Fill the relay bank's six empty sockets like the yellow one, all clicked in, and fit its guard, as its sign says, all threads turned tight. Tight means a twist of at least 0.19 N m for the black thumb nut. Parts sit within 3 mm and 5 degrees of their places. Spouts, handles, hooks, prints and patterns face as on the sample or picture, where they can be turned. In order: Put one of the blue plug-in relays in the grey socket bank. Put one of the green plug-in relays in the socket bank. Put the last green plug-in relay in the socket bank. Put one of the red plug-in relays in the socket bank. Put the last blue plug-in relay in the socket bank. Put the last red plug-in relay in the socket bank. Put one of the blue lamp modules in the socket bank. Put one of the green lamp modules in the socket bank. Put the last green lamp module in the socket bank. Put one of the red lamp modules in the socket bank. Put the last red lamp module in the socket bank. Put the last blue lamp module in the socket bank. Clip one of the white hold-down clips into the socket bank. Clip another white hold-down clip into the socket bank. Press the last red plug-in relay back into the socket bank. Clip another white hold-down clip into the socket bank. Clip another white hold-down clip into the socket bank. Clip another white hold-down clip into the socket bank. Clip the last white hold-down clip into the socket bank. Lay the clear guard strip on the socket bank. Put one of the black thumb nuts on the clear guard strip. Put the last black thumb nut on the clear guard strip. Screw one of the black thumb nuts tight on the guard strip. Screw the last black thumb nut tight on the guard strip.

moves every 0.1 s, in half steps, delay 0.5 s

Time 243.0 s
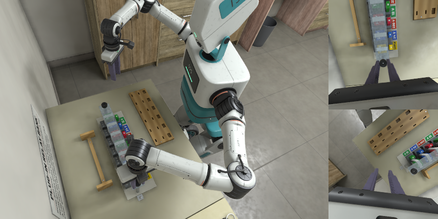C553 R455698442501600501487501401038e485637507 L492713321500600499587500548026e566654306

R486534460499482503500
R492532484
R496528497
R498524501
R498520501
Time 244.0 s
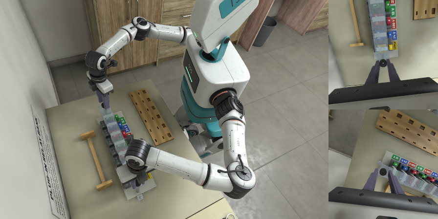C553 R447711412500600500566500425038e483649478 L492713321500600499587500548026e566654306

hold
hold
hold
hold
R500500500500544500505 L500502500500542500505
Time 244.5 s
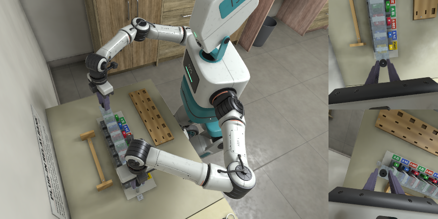C553 R447713412500600500566500425027e482650478 L492713321500600499587500548026e565654306

R500500500500590500500 L500502500500584500500
R500500500500606500500e504486498 L500502500501600502500e504500500
R500500500500608500500 L500502500500600500500
R500500500500608500500 L500502500500602500500
R500500500500608500500 L500502500500602500500
R500500500500608500500 L500502500500600500500
R498500501500606500500 L500502500500600500500e500500500
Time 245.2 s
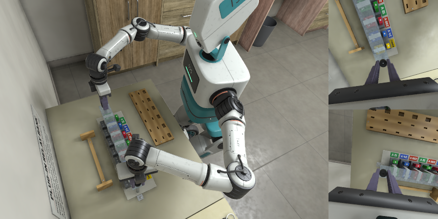C553 R447713412500600500529500404026e483648478 L492713321500600499599500511026e566654306

R498500501500606500500 L500502500500600500500
R500500500500608500500 L500502500500600500500
R500500500500608500500e506484495 L502502499500600500500
R500500500500608500500 L502502499500600500500
R501500502500608500500 L502502499500600500500e500498500
